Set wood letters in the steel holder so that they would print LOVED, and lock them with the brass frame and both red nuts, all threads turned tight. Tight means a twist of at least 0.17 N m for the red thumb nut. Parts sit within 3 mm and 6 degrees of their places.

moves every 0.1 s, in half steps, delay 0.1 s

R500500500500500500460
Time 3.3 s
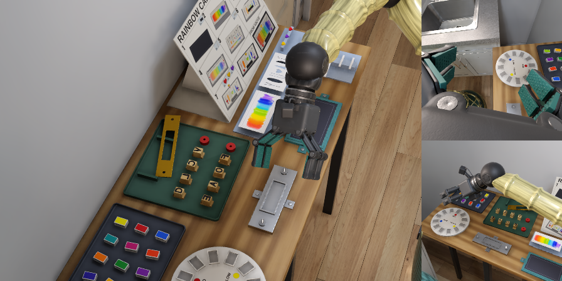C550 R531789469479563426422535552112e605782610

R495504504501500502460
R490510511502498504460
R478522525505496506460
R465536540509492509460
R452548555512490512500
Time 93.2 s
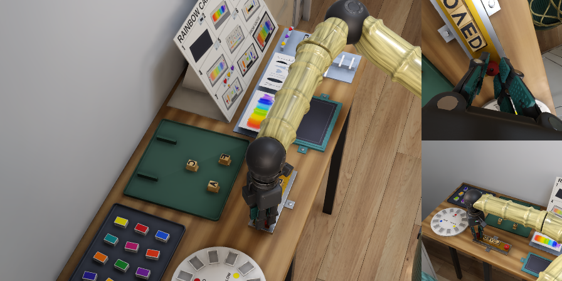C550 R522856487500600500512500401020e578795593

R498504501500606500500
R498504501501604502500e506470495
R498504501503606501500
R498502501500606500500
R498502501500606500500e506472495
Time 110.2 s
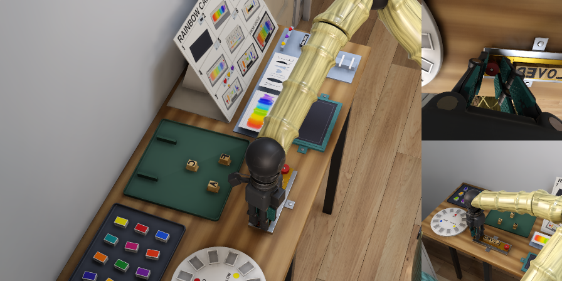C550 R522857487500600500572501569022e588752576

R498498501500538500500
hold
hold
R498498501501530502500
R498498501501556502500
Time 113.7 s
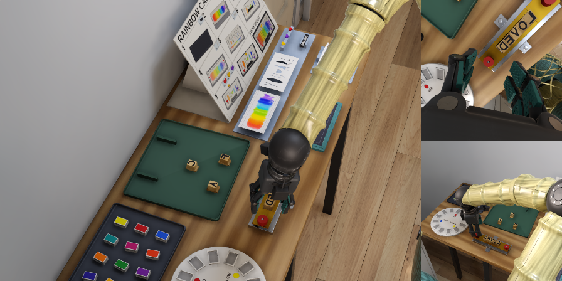C550 R528839488476597511595520525061e607727564

R521460503508438527500e563492551
R521460502503442527500
R520466500500450524500
R513476501499462518500
R507484501499476512500
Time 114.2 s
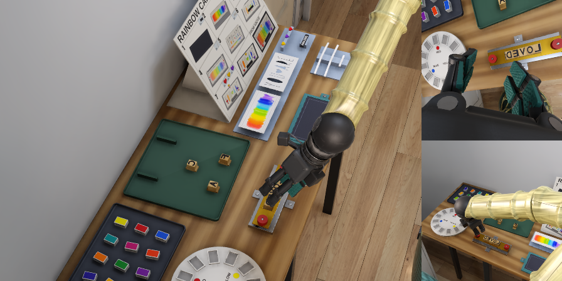C550 R533830489453588498566537565061e623727579

hold
hold
hold
hold
hold
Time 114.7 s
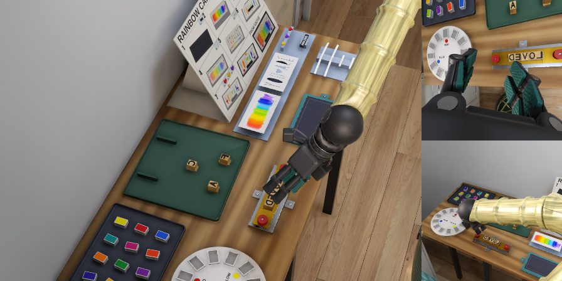C550 R533829489450587494560539569061e624728581

hold
hold
hold
hold
hold
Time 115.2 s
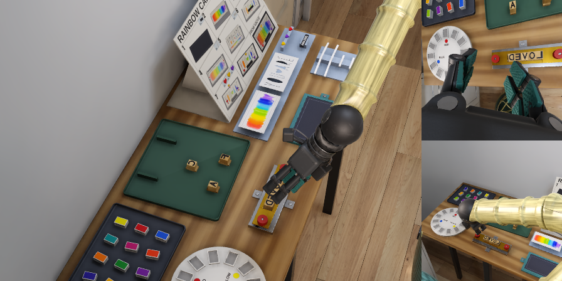C550 R533829489450587494560539569061e624728581

hold
hold
hold
hold
hold
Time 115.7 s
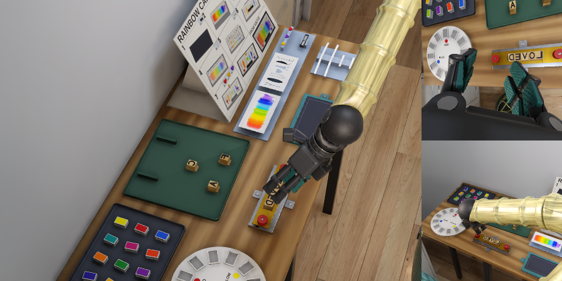C550 R533829489450587494560539569061e624728581

done
